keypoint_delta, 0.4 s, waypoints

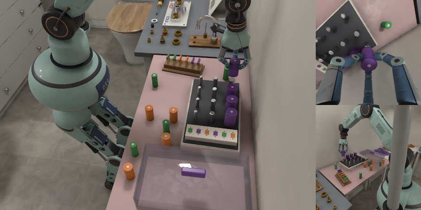R 234 641 774, 10 100 0, 96 -10 26, 30, tips 0 -23 146, 20 11 146, -20 11 146. Base. Camera 814, -5 74 67, 100 7 0

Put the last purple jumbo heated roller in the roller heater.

R502539499514499504486502497t500510496i486493494m514492493 B501501500
